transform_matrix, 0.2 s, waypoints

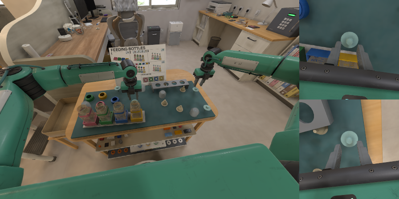R 612 -437 805, 1 0 -100, -6 -100 0, 35. L 560 23 800, 0 0 -100, -5 -100 0, 35. Base. Camera 131 -14 1278, 64 -10 -76, -15 -99 0
right matrix: 0.998 -0.057 0.008 0.612 -0.057 -0.998 0.000 -0.437 0.008 -0.001 -1.000 0.805; gripper: 0.035
left matrix: 0.999 -0.048 0.000 0.560 -0.048 -0.999 0.004 0.023 0.000 -0.004 -1.000 0.800; gripper: 0.035
base: 0.000 0.000 0.000

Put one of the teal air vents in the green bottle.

right matrix: 0.998 -0.064 0.010 0.611 -0.064 -0.998 0.002 -0.437 0.010 -0.003 -1.000 0.805
left matrix: 0.999 -0.048 0.002 0.560 -0.048 -0.999 -0.003 0.022 0.002 0.003 -1.000 0.778
